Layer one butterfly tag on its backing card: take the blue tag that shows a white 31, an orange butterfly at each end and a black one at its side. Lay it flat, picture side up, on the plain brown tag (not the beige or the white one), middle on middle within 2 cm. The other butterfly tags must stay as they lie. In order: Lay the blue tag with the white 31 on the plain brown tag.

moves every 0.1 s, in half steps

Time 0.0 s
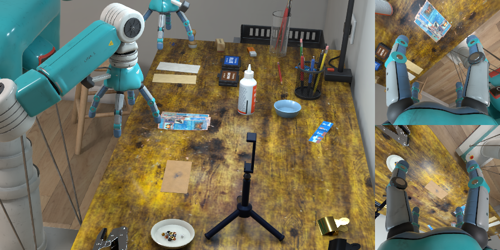C529 R471664552501600500512500599126t500427623i572500623m500572623r428500623e417642514 L489656651500600501488501401126t500573623i573500623m500427623r427500623e472629716

R498498501 L498498501
Ri502500499r498500499
Ri509500496r491500496
Ri512500494r488500494
Ri520500488r480500488 L498496501
hold
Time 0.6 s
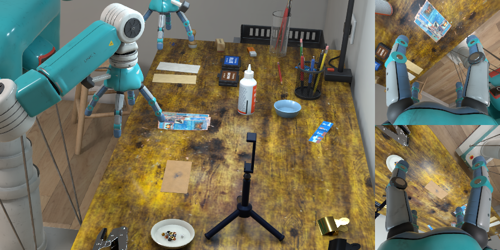C529 R471664552501600500512500599126t500427623i584500618m500572623r416500618e417642514 L489656651500600501488501401126t500573623i573500623m500427623r427500623e472629716

Ri512500491r488500491
hold
hold
R499496503t500501500i502500498m500499500r498500498 L497498503
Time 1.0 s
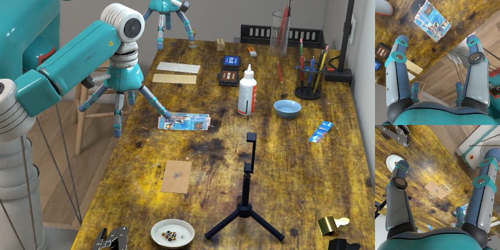C529 R471664552501600500512500599126t500427623i594500610m500572623r406500610e417642514 L489656652500600501488501401126t500573623i573500623m500427623r427500623e472629716

R504500518t500509500m500491500e508494505 L498498524e498488529
R510508539500498500500t500512500m500488500e517486511 L497496550e493474560
R518514566t500511500m500489500e529478521 L497496578e485462585
R525520585502498499500t500508499m500490499e542474532 L496498593e475458599
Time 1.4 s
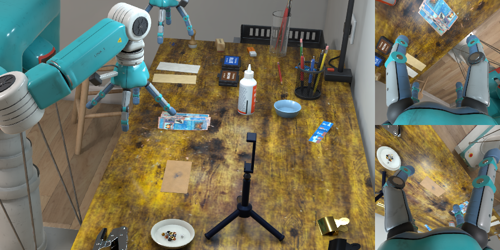C529 R475667562500600500511500599107t500440623i594500611m500560624r406500611e421639517 L489656664500600501488501401126t500573623i573500623m500427623r427500623e470624728

R526524593502498499500t500506500m500490500e546470538 L497496601e469468601
R526526593t500505500m500489500e548472544 L496496599e468486593
R527526590500498500500t500506500m500488500e552488549 L495498591
R527528590t500507500m500489499 L498498580
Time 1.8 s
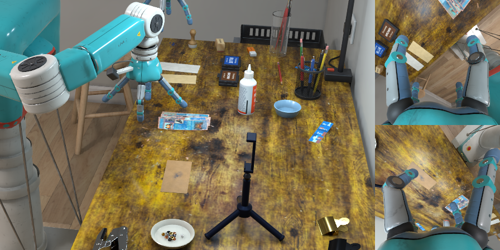C529 R481673583500600500509500600087t500447623i594500611m500548623r406500611e432634527 L489656685500600500488500401126t500573623i573500623m500427623r427500623e463620749

R527530590502498499500t500508500m500489495 L497496556
R527530590t500508500m500489492 L497496533
R526532588502498499500t500508499m500494495 L497496514
R526536588502496499500t500507497m500496496 L498498505
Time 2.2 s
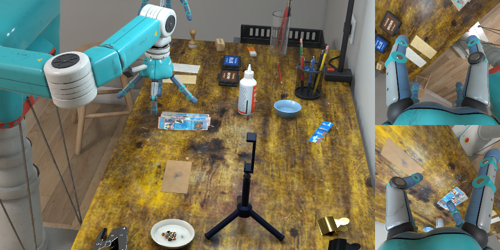C529 R487681603500600502508498600066t500456623i594500611m500536617r406500611e444638541 L488656692500600500488500401126t500573623i573500623m500427623r427500623e460620756

R526538588t500509494
R524540587501498497500t500505495
R523544585501498497500t500505495e530518576
R523550579t500504500m500494498e523520573
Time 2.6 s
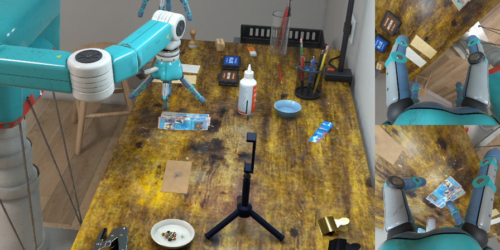C529 R493691622500600502506498600057t500464617i594500610m500534615r406500610e452643558 L488656692500600500488500401126t500573623i573500623m500427623r427500623e460621756

R521556573502498499500t500500501m500500499
R517562564502496499500t500501499m500498499
R513560546t500499498i503500497m500503500r497500497
R508548527t500501498m500502501
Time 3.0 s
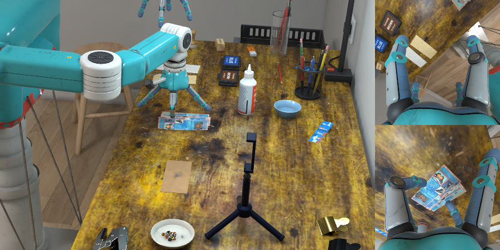C529 R496705635500600503504497600055t500465616i594500610m500533614r406500610e455650572 L488656692500600500488500401126t500573623i573500623m500427623r427500623e460620756

R502534512500498500500t500500499
R500518504
R498506501
hold
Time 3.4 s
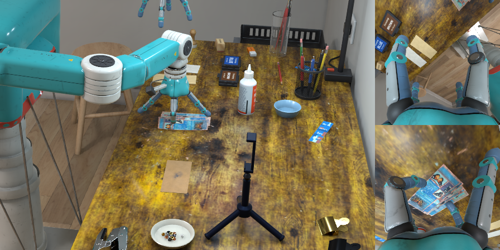C529 R496709636500600503503497600056t500465615i594500610m500535615r406500610e455653574 L488656692500600500488500401126t500573623i573500623m500427623r427500623e460620756

hold
hold
hold
hold
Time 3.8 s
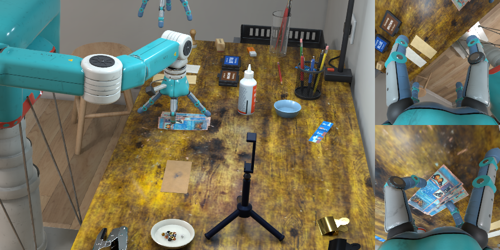C529 R496709636500600503503497600056t500465615i594500610m500535615r406500610e455653574 L488656692500600500488500401126t500573623i573500623m500427623r427500623e460620756

L498496501
R498494501 L498494501
hold
hold
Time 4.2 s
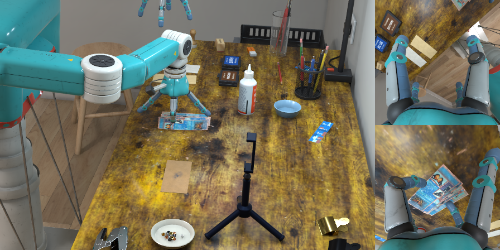C529 R496708636500600503503497600056t500465615i594500610m500535615r406500610e455653574 L488656692500600500488500401126t500573623i573500623m500427623r427500623e459620756

hold
R496508500
R494520500
R494524500
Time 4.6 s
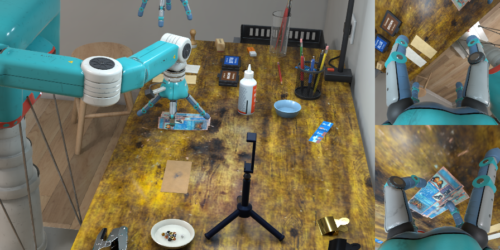C529 R496712636500600503503497600056t500465615i594500610m500535615r406500610e455654574 L488656692500600500488500401126t500573623i573500623m500427623r427500623e459620756

R496522501502498499500
R498516501
R498508501
R498502501
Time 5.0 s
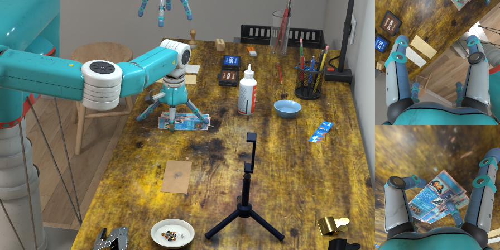C529 R496715636500600503502497600056t500465615i594500610m500535615r406500610e455657574 L488656692500600500488500401126t500573623i573500623m500427623r427500623e459620756

hold
hold
hold
R500498500
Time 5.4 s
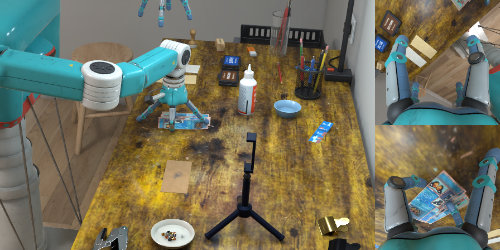C529 R496715636500600503503497600056t500465615i594500610m500535615r406500610e455657574 L488656692500600500488500401126t500573623i573500623m500427623r427500623e459620756

R500500500
hold
hold
hold
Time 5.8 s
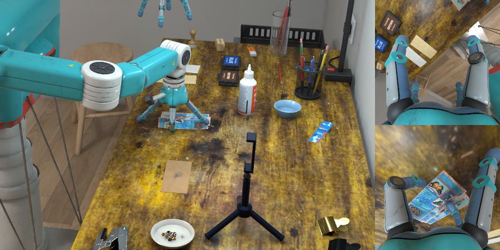C529 R496715636500600504502496600055t500465615i594500610m500534615r406500610e455657574 L488656692500600500488500401126t500573623i573500623m500427623r427500623e459620756

hold
R498500501m500501500
R497502503t500502498i502500498m500496496r498500498
R498504507t500505496m500495496
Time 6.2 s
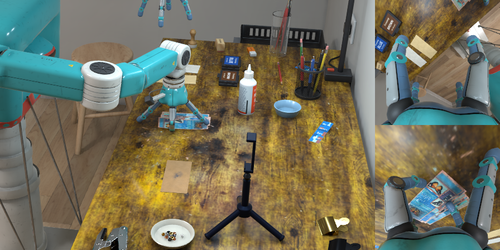C529 R496716636500600504503496600053t500466614i594500610m500532613r406500610e455657574 L488656692500600500488500401126t500573623i573500623m500427623r427500623e459620756

R498504507m500495497
R500500504m500495499
R500500504t500499502i502500499m500498500r499500499
Ri500500499r501500500
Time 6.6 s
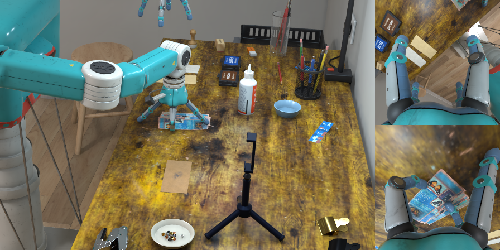C529 R496716637500600503503497600049t500467613i594500610m500529611r405500610e455657575 L488656692500600500488500401126t500573623i573500623m500427623r427500623e459620756

Ri499500500r501500501
R498500501i497500502
hold
R498500501
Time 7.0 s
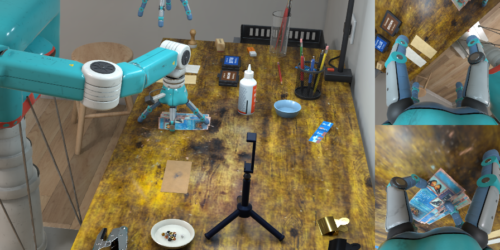C529 R496716637500600503503497600049t500467614i592500612m500529611r405500610e455657575 L488656692500600500488500401126t500573623i573500623m500427623r427500623e459620756

R498498501m500501501r502500501
Ri499500501
R498496501500500500500r501500501
R498494501r503500502
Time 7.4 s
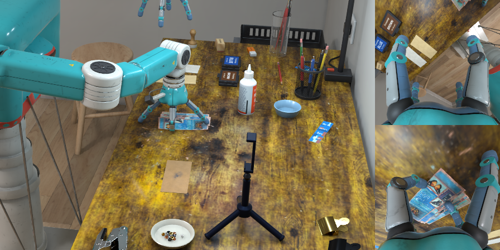C529 R496716637501600503503497600049t500467614i591500613m500529611r406500610e455657575 L488656692500600500488500401126t500573623i573500623m500427623r427500623e459620756

R498494501m500498499
R498492501t500502498i501500500r502500502
R498488501
R499484498500502500500
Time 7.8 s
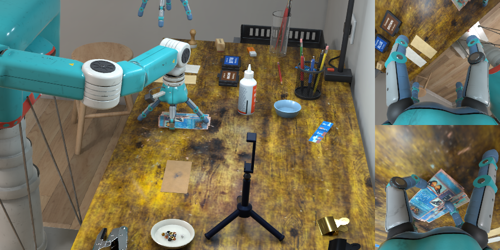C529 R496714637500600503503497600049t500467613i592500612m500529611r407500612e455657575 L488656692500600500488500401126t500573623i573500623m500427623r427500623e459620756

R499484492500512500500i501500499r500500499
R499486485500524500500i502500498r499500499
R500488472498532501500
R502488459498536501500i500500499
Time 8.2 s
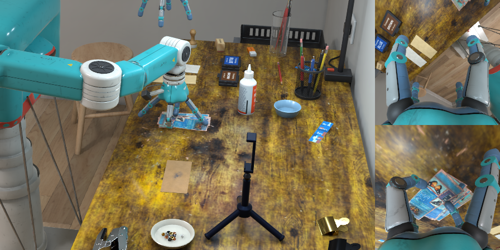C529 R496712633501600503522497597049t500467613i593500611m500530611r409500613e455656572 L488656692500600500488500401126t500573623i573500623m500427623r427500623e459620756

R503490452500538500500
R503492450500536500500
R503494450498536501500
R502496448498538501500
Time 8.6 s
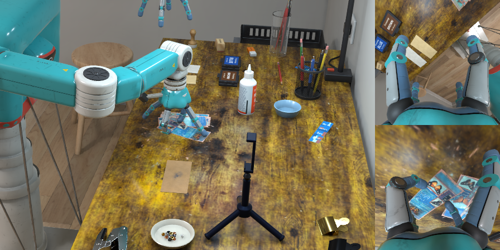C529 R497711621501600502549498587049t500467613i592500611m500530611r409500613e453656563 L488656692500600500488500401126t500573623i573500623m500427623r427500623e459620756

R503496450500538500500
R503494450500536500500i501500500
R501496451500536500500
R500496449501538502500
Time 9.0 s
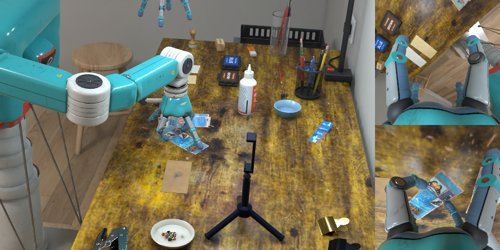C529 R498711610501600502572498570049t500467613i594500611m500530611r409500613e450656555 L488656692500600500488500401126t500573623i573500623m500427623r427500623e459620756

R502496448499538503500
R503496450498538501500
R503498450498538501500
R502498448500538500500
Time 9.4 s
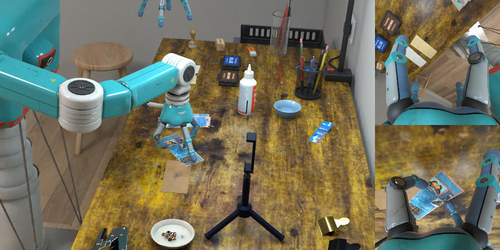C529 R499711599501600501589499546049t500467613i593500611m500530611r409500613e447656548 L488656692500600500488500401126t500573623i573500623m500427623r427500623e459620756

R502498448500536500500
R503498450498536501500
R505500449498538501500
R503502450500538500500e486496473
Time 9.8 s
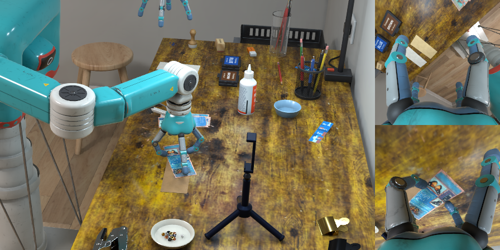C529 R500711587500600501598499519049t500467613i593500611m500530611r409500613e444656541 L488656692500600500488500401126t500573623i573500623m500427623r427500623e459620756

R501504457500536500500
R501506463498536501500
R502512476498532501500
R500516487500526500500
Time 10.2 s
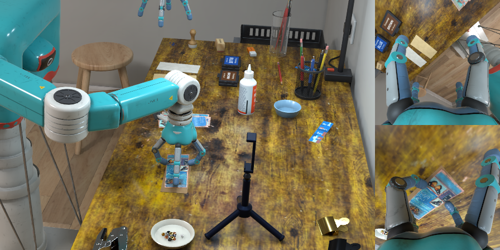C529 R501714580500600500600500493049t500467613i593500611m500530611r409500613e442657538 L488656692500600500488500401126t500573623i573500623m500427623r427500623e459620756

R499512496499514498500
R499506498
hold
hold
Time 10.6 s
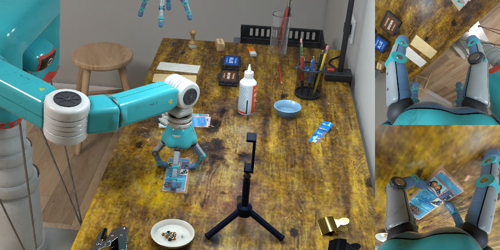C529 R501716580501600500599499489049t500467613i593500611m500530611r409500613e441658538 L488656692500600500488500401126t500573623i573500623m500427623r427500623e459620756

hold
R498498501t500501500m500499500r498500499
Rt500499500m500499500r499500500
Rt500499501m500502501
Rt500497503m500503502
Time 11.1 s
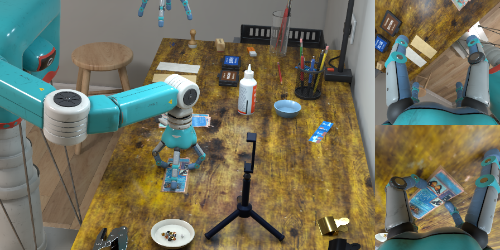C529 R501716580501600500599499489049t500467613i593500611m500530611r408500612e441658538 L488656692500600500488500401126t500573623i573500623m500427623r427500623e459620756

Rt500495505i501500499m500508507r499500500
Rt500496505i502500499m500508507r497500497
Ri502500498r496500496
Rt500498502i502500498r496500496
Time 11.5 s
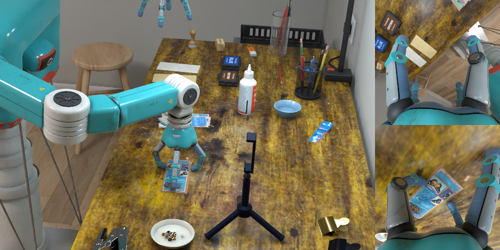C529 R501715580501600500599499489060t500463618i595500610m500537618r407500611e441658538 L488656692500600500488500401126t500573623i573500623m500427623r427500623e459620756

Rt500498500r497500497
Rt500498498m500502501r498500498
Rt500499498r499500499
Rt500499500
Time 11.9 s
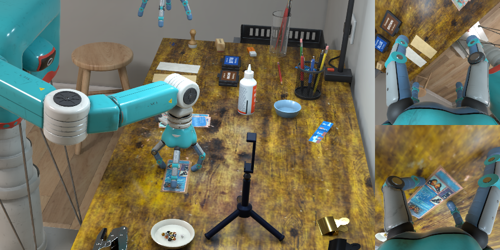C529 R501715580501600500599499489062t500462617i596500609m500537618r405500609e441658538 L488656692500600500488500401126t500573623i573500623m500427623r427500623e459620756

Rt500499502m500503502
R498498501
R498494501
R498492501
R497484499t500492504m500511504
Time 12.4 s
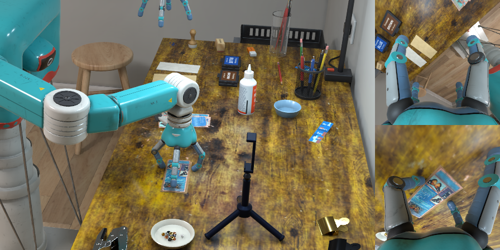C529 R501715580501600500599499489065t500461619i596500609m500540620r405500609e441658538 L488656692500600500488500401126t500573623i573500623m500427623r427500623e459620756

R497474499t500484504m500516503
R496460501t500477503m500522502
R494446502t500474501m500524500
R488430502t500483501m500519500
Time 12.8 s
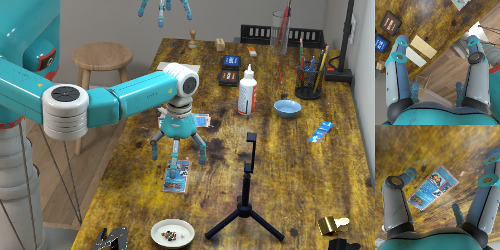C529 R500707580501600500599499489110t500438623i596500609m500561624r405500609e441654537 L488656692500600500488500401126t500573623i573500623m500427623r427500623e459620756

R479416501
R467410504t500496500e489454483
R457416505e487456481
R459434505t500498499e488468485
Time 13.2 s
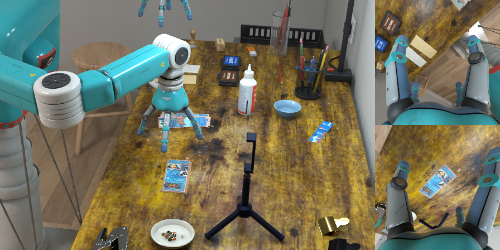C529 R494689581501600500599499489126t500428624i596500608m500573623r405500609e439645533 L488656692500600500488500401126t500573623i573500623m500427623r427500623e459620756

R470458505e490478489
R482478503e493492492 L497498499
Re496500495
hold
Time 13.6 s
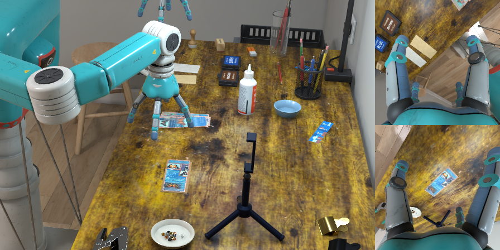C529 R489683581501600500599499489126t500427623i596500608m500573624r405500609e438642531 L488656692500600500488500401126t500573623i573500623m500427623r427500623e460620756

hold
hold
hold
hold
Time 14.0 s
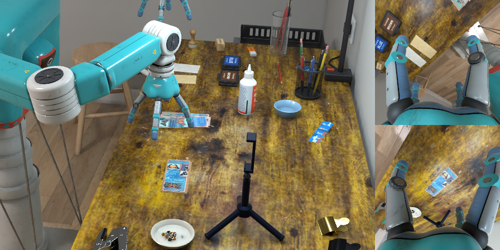C529 R490683581501600500599499489126t500427623i596500608m500573624r405500609e438642531 L488656692500600500488500401126t500573623i573500623m500427623r427500623e460620755

hold
hold
hold
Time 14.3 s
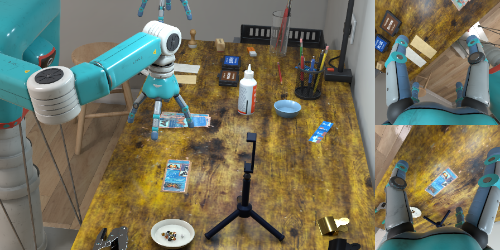C529 R490683581501600500599499489126t500427623i596500608m500573624r405500609e438642531 L488656692500600500488500401126t500573623i573500623m500427623r427500623e460620755

hold
R498496501
done
